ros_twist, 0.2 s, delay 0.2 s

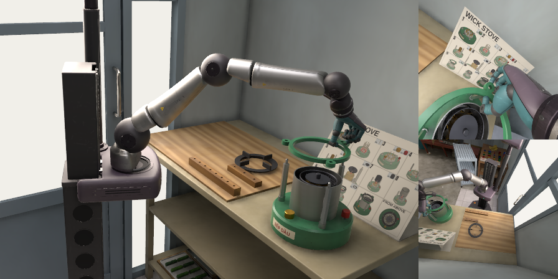R 694 -201 258, -8 2 -100, 93 35 -7, 20, tips 16 22 108, 17 69 107, 6 45 63, -10 43 56, -22 42 51. Base. Camera -28 -1377 776, 23 90 -37, 97 -22 6

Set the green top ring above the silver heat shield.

twist: {linear: {x: 0.002, y: 0.001, z: -0.025}, angular: {x: 0.02, y: 0.03, z: -0.04}}
gripper: {position: 0.005}
thumb: {thumb_x: 0.000, thumb_y: 0.000, thumb_z: 0.000}
index: {index_x: 0.000, index_y: 0.000, index_z: 0.000}
middle: {middle_x: 0.000, middle_y: 0.000, middle_z: 0.000}
ring: {ring_x: 0.000, ring_y: 0.000, ring_z: 0.000}
little: {little_x: 0.000, little_y: 0.000, little_z: 0.000}
cmd_vel: {linear: {x: 0.000, y: 0.000}, angular: {z: 0.00}}
